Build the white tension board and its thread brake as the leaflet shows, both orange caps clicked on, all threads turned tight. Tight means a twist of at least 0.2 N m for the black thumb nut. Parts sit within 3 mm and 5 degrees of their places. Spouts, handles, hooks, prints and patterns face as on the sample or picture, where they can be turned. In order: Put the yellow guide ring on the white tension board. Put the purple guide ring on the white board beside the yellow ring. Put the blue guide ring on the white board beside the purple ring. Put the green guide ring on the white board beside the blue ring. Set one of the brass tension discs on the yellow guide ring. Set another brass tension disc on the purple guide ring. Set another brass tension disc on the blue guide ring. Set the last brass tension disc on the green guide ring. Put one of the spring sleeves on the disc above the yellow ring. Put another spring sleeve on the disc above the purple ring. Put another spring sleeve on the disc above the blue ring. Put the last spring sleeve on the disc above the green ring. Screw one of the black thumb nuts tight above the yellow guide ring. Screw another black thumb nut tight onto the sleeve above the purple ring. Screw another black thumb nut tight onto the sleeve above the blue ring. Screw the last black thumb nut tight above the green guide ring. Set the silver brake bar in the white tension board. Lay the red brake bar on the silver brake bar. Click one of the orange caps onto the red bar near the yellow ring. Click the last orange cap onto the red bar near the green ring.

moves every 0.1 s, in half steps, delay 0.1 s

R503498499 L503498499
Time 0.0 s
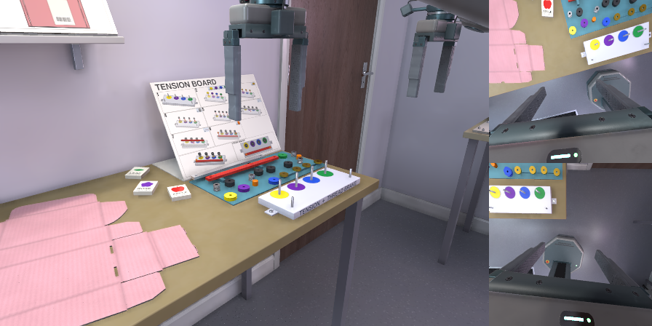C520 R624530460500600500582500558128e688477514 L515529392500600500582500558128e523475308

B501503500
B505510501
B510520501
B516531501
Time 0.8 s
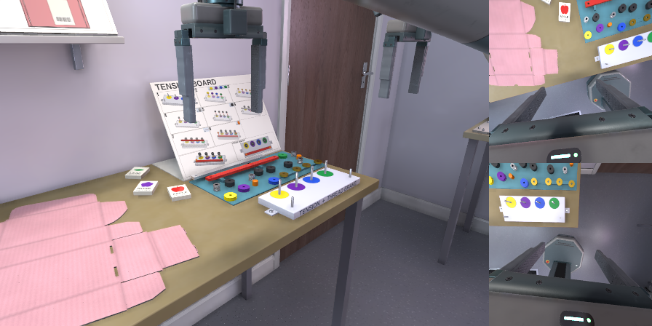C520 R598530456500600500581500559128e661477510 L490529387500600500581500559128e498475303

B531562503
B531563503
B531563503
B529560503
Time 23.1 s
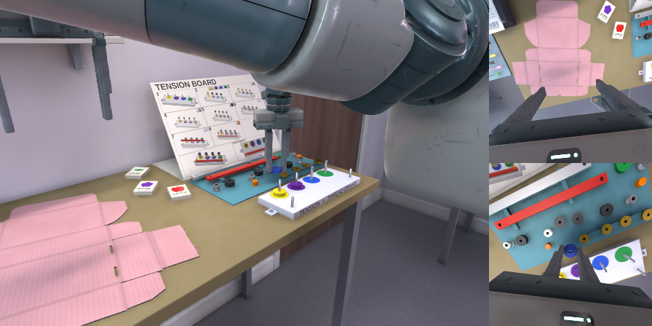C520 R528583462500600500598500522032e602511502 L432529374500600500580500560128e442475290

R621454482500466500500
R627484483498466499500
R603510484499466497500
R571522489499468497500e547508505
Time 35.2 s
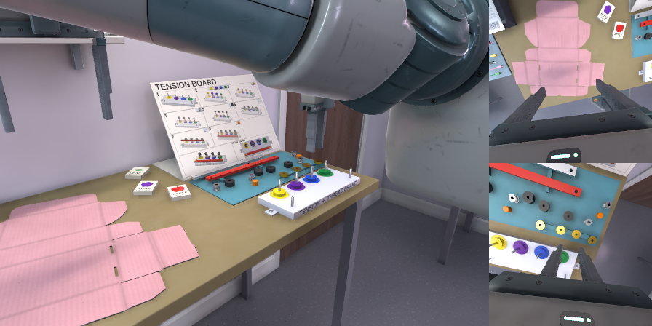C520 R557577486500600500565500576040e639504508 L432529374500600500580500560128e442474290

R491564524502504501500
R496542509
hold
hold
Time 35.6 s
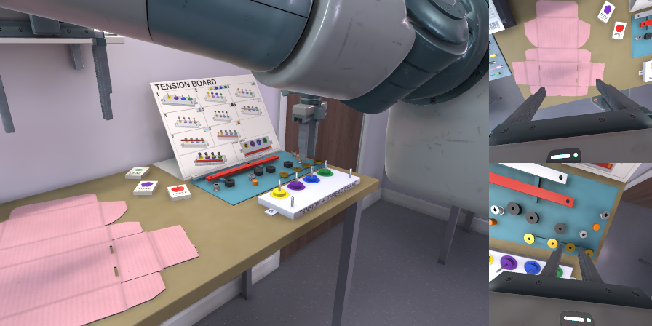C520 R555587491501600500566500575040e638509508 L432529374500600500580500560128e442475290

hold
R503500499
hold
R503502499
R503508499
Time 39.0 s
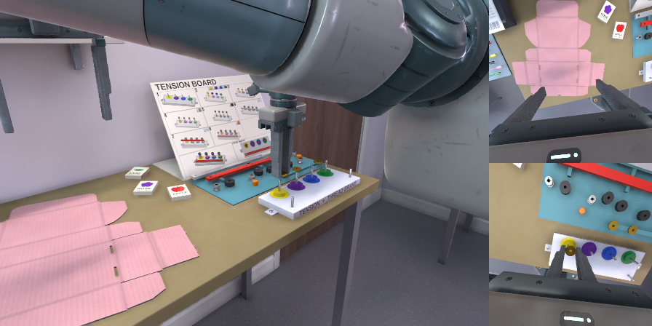C520 R528578435500600501568499573026e586507496 L432529374500600500580500560128e442475290

hold
hold
hold
R501504498
R501510498
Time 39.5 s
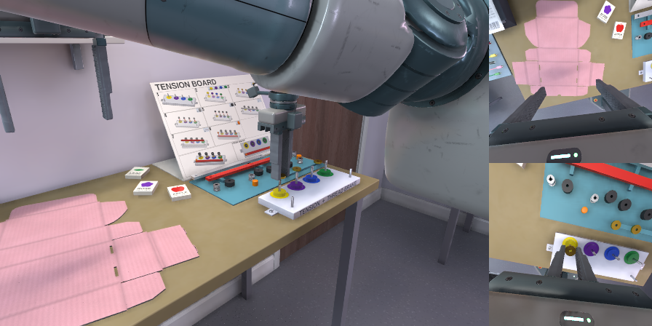C520 R528578435500600500568500573026e586508496 L432529374500600500580500560128e442475290

R501518498
R503522499
R503524499
R503526499
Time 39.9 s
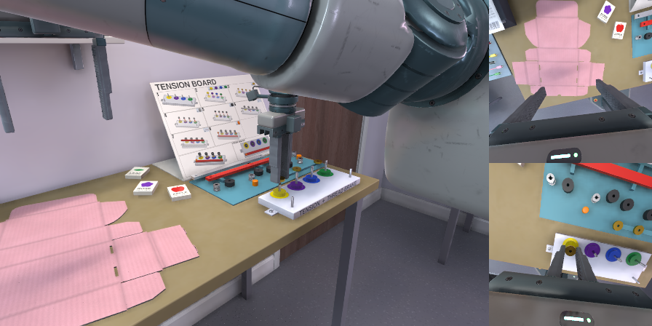C520 R527581434500600500568500573026e586510496 L432529374500600500580500560128e442475290

R503532499
R503534499
R504532500
hold
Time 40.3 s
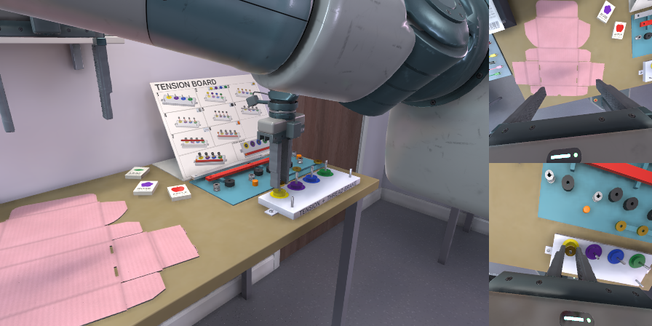C520 R527584434500600501568499574027e586512495 L432529374500600500580500560128e442475290

R502506501
hold
hold
hold
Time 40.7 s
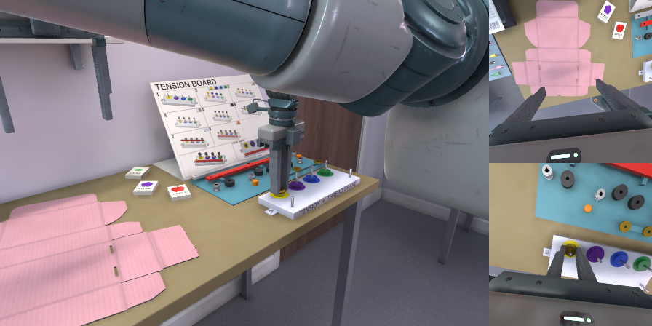C520 R528588434500600500568500573026e586514495 L432529374500600500580500560128e442475290

R503498499500500500511
hold
hold
hold
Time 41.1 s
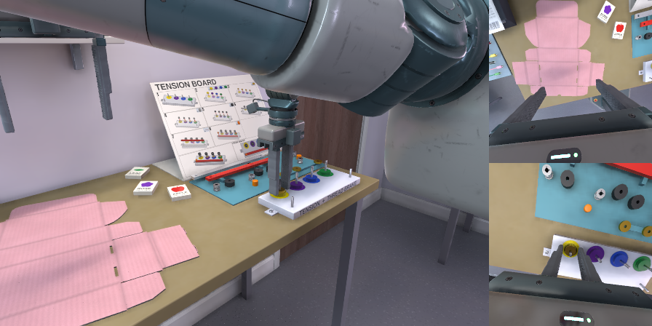C520 R528588434500600500568500573037e586514495 L432529374500600500580500560128e442475290

R503490499
R502476501
R505452510500502500500
R507428531
R515424561e549442530
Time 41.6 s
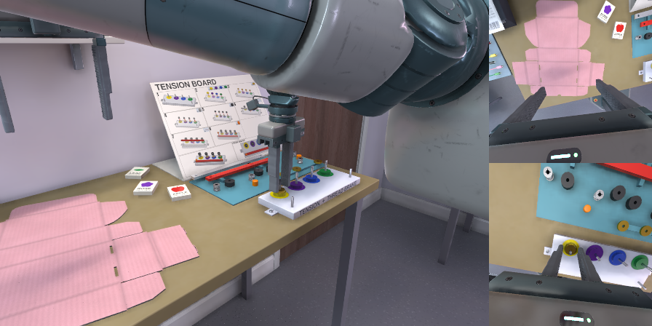C520 R528585435500600500568500573037e586512496 L432529374500600500580500560128e442475290

R522440599500502500500
R526470626500502500503
R529494640
R530522634500502500500
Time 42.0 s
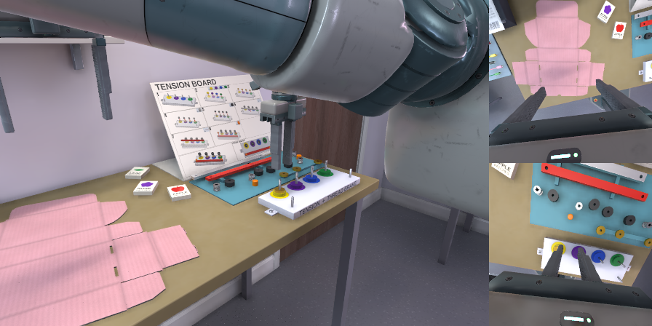C520 R531575451500600500569500572037e601504503 L432529374500600500580500560128e442475290

R526552615
R521568585500502500503
R513566550502502501503
R506546524
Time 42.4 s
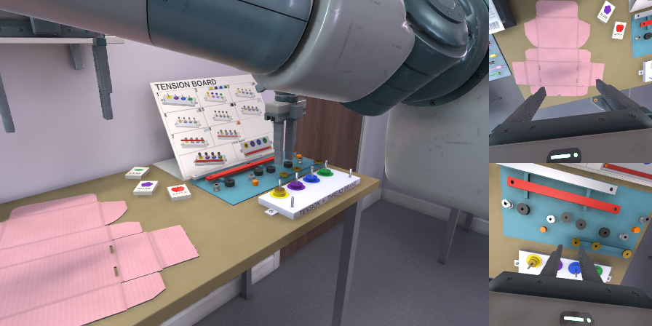C520 R534583469500600499570500572040e612509505 L432529374500600500580500560128e442475290

R504526506
hold
hold
hold
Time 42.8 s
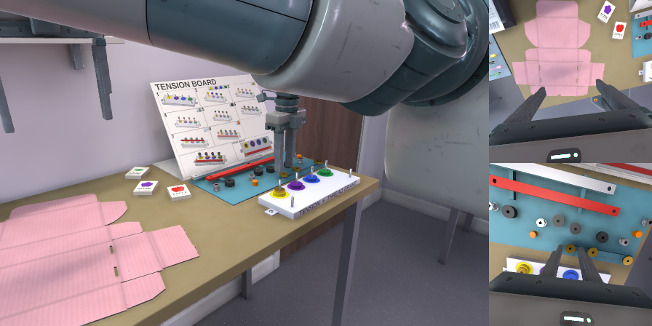C520 R534587471500600500570500571040e612511505 L432529374500600500580500560128e442475290

hold
hold
R503508499
R503516499
R503524499
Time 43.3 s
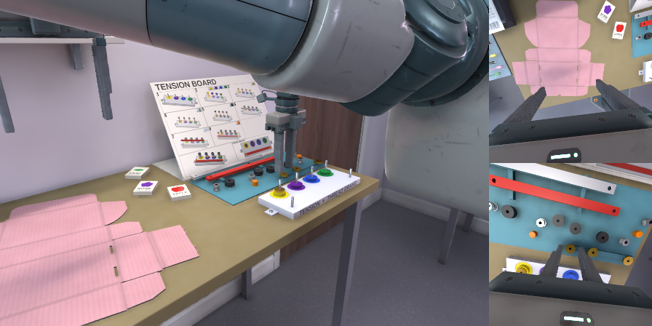C520 R535589471500600500570500571040e612512505 L432529374500600500580500560128e442475290

R503524499
R503516499
R503508499
hold
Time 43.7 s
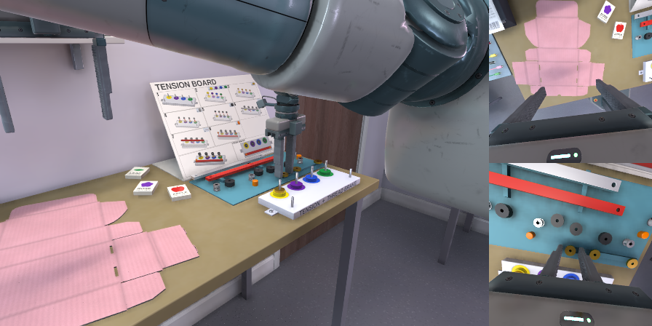C520 R535592471500600500570500571040e612514505 L432529374500600500580500560128e442475290

R503500499500500500460
hold
hold
hold
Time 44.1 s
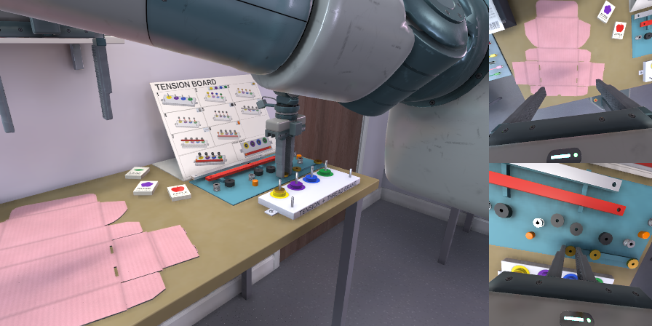C520 R535592471500600500570500571025e612514505 L432529374500600500580500560128e442475290

R502496501
R502484501
R503466499
R504434491
R507410477
